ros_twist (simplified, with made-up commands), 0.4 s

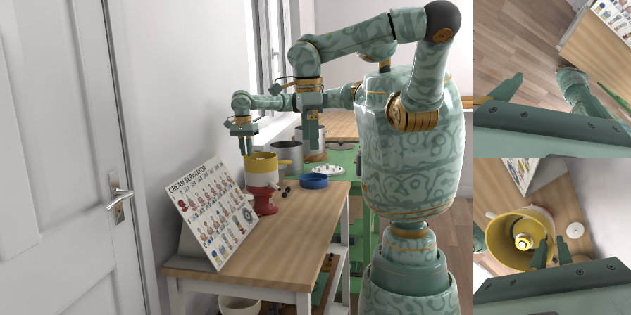R 549 -303 240, -3 2 -100, 84 -55 -4, 20. L 391 380 424, 0 0 -100, 0 -100 0, 110. Base. Camera 554 1473 662, 2 -97 -24, -100 0 -8

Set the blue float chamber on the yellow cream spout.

right_twist: {linear: {x: -0.139, y: -0.082, z: 0.050}, angular: {x: 0.00, y: 0.00, z: 0.00}}
right_gripper: {position: 0.020}
left_twist: {linear: {x: 0.000, y: 0.000, z: 0.000}, angular: {x: 0.00, y: 0.00, z: 0.00}}
left_gripper: {position: 0.110}
cmd_vel: {linear: {x: 0.000, y: 0.000}, angular: {z: 0.000}}
